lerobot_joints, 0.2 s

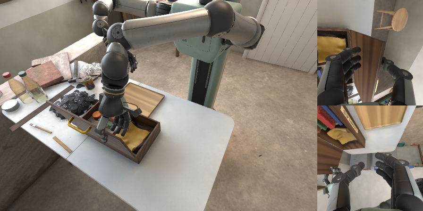R joints 114 71 -101 123 -48 34 -20, 467 -148 241, 8 75 -66, -100 4 -7, 26, tips 0 -23 145, 23 21 147, 0 21 147, -23 22 146. L joints 121 -1 -128 52 -66 26 -24, 761 80 249, 41 6 -91, 90 17 41, 45, tips 0 32 145, 23 -31 146, 0 -30 147, -23 -30 146. Torso joints 586. Base. Camera 885 418 729, -49 -46 -74, -64 77 -4
{"right_j1.pos": 114.0, "right_j2.pos": 71.4, "right_j3.pos": -100.9, "right_j4.pos": 122.6, "right_j5.pos": -47.7, "right_j6.pos": 33.8, "right_j7.pos": -19.8, "right_grip.pos": 21, "right_thumb_x.pos": 0.0, "right_thumb_y.pos": -22.7, "right_thumb_z.pos": 145.2, "right_index_x.pos": 23.0, "right_index_y.pos": 20.9, "right_index_z.pos": 146.8, "right_middle_x.pos": 0.0, "right_middle_y.pos": 21.3, "right_middle_z.pos": 146.5, "right_ring_x.pos": -23.0, "right_ring_y.pos": 21.5, "right_ring_z.pos": 146.2, "left_j1.pos": 120.9, "left_j2.pos": -0.7, "left_j3.pos": -127.6, "left_j4.pos": 52.3, "left_j5.pos": -65.9, "left_j6.pos": 25.5, "left_j7.pos": -24.2, "left_grip.pos": 35, "left_thumb_x.pos": 0.0, "left_thumb_y.pos": 32.2, "left_thumb_z.pos": 144.7, "left_index_x.pos": 23.0, "left_index_y.pos": -30.7, "left_index_z.pos": 146.4, "left_middle_x.pos": 0.0, "left_middle_y.pos": -30.2, "left_middle_z.pos": 146.5, "left_ring_x.pos": -23.0, "left_ring_y.pos": -30.3, "left_ring_z.pos": 146.3, "t1.pos": 585.7, "forward.pos": 0.0, "left.pos": 0.0, "turn_left.pos": 0.0}

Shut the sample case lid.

{"right_j1.pos": 114.0, "right_j2.pos": 71.4, "right_j3.pos": -101.0, "right_j4.pos": 122.6, "right_j5.pos": -47.7, "right_j6.pos": 33.8, "right_j7.pos": -19.8, "right_grip.pos": 22, "right_thumb_x.pos": 0.0, "right_thumb_y.pos": -23.1, "right_thumb_z.pos": 145.3, "right_index_x.pos": 23.0, "right_index_y.pos": 21.0, "right_index_z.pos": 147.1, "right_middle_x.pos": 0.0, "right_middle_y.pos": 22.2, "right_middle_z.pos": 146.2, "right_ring_x.pos": -23.0, "right_ring_y.pos": 21.6, "right_ring_z.pos": 146.2, "left_j1.pos": 121.7, "left_j2.pos": 0.4, "left_j3.pos": -126.4, "left_j4.pos": 55.1, "left_j5.pos": -66.4, "left_j6.pos": 24.4, "left_j7.pos": -23.1, "left_grip.pos": 36, "left_thumb_x.pos": 0.0, "left_thumb_y.pos": 31.6, "left_thumb_z.pos": 144.6, "left_index_x.pos": 23.0, "left_index_y.pos": -30.0, "left_index_z.pos": 146.3, "left_middle_x.pos": 0.0, "left_middle_y.pos": -30.0, "left_middle_z.pos": 146.5, "left_ring_x.pos": -23.0, "left_ring_y.pos": -29.6, "left_ring_z.pos": 146.2, "t1.pos": 585.7, "forward.pos": 0.0, "left.pos": 0.0, "turn_left.pos": 0.0}
